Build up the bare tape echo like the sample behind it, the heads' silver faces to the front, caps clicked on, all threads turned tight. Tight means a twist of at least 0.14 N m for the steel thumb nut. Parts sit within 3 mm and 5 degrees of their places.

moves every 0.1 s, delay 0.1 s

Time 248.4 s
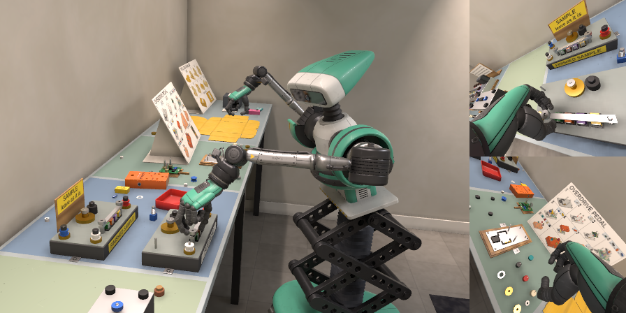C519 R512621749500600501407500464016t517525607i517568608m506543574r490540566l478539560e597627762 L485642523501600499593499537024t515471624i524436625m506429627r491459566l479461559e591590515

L484500480i500498500
L496501479m500501500
L508500481m500499500
L509500478
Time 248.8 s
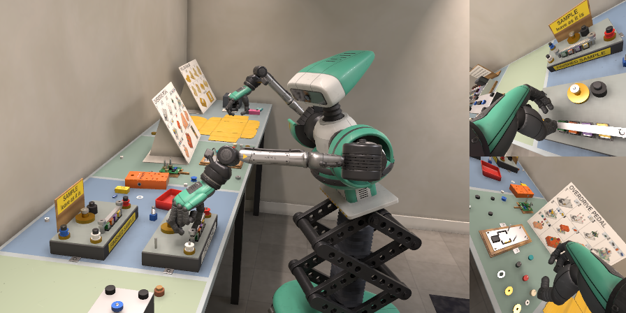C519 R512621750500600500407500464016t517525607i517568608m506543574r490540566l478539560e597627762 L480642519501600500593499537023t518473624i524435625m506436625r490459566l479461559e587589517

L509500479t493497499
L512501488t493493499
L515500501t497495499
L512499508t500499500
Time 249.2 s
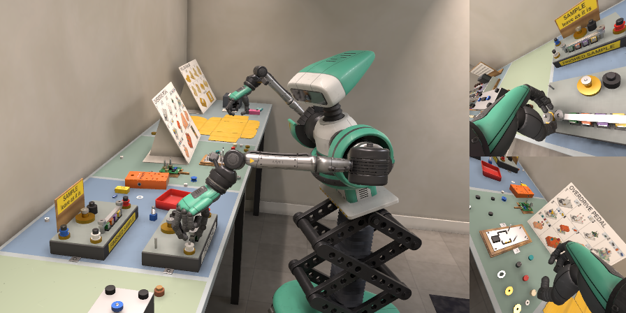C519 R512621749500600501407500464016t517525607i517568608m506543574r490540566l478539560e597627762 L484642513501600500593499537023t514472624i524435625m506434625r491459566l479461559e592591515

L504499515t502500500
L494500524
L491501530t501501500i500502500e489496503
L495500529i500506499
